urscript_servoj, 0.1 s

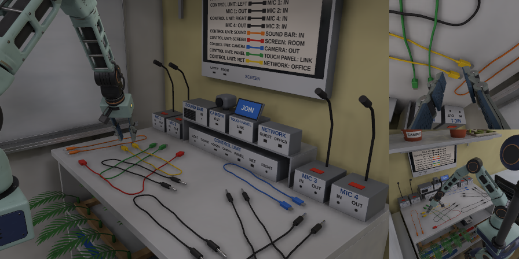R joints -22 40 14 104 -17 8 1, 537 369 896, 35 35 -87, -72 69 -1, 36. Torso joints 368. Base. Camera -4 -707 1309, 59 74 -32, 78 -62 0
servoj([-0.3907, 0.7014, 0.2502, 1.8202, -0.2930, 0.1316, 0.0168])
rq_move(188)
set_torso([0.368])
set_base([0.000, 0.000, 0.0000])

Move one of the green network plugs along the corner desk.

servoj([-0.5664, 0.7324, 0.0317, 1.7298, -0.2140, 0.1233, 0.1815])
set_base([0.000, 0.000, -0.0001])
